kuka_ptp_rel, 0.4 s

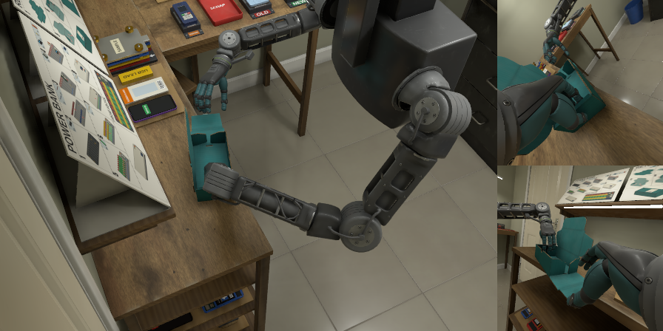R joints -40 28 24 115 111 -52 -60, 350 -311 853, 26 62 -74, 79 31 53, 68, tips 15 6 125, 21 89 125, 4 88 126, -13 89 122. L joints 32 13 -43 89 63 -83 -70, 469 -26 839, 14 -6 -99, 38 93 0, 3, tips 17 -39 123, 24 -57 124, 4 -57 124, -13 -56 121. Torso joints 359. Base. Camera 769 796 2110, -26 -54 -80, -90 43 0

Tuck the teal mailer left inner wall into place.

R: PTP_REL {A1 3.42, A2 -0.65, A3 7.71, A4 -12.20, A5 6.16, A6 -18.85, A7 -30.24}
R: GRIP(79.9)
R: SET_thumb({thumb_x -0.1, thumb_y -3.4, thumb_z 0.0})
R: SET_index({index_x 0.0, index_y 3.3, index_z 0.0})
R: SET_middle({middle_x 0.0, middle_y 2.7, middle_z 0.0})
R: SET_ring({ring_x 0.0, ring_y 2.8, ring_z 0.1})
L: PTP_REL {A1 -0.07, A2 0.01, A3 -0.02, A4 -0.01, A5 -0.03, A6 0.09, A7 -0.06}
L: GRIP(0.0)
L: SET_index({index_x 0.0, index_y -5.4, index_z 3.3})
L: SET_ring({ring_x 0.6, ring_y 2.4, ring_z 0.0})
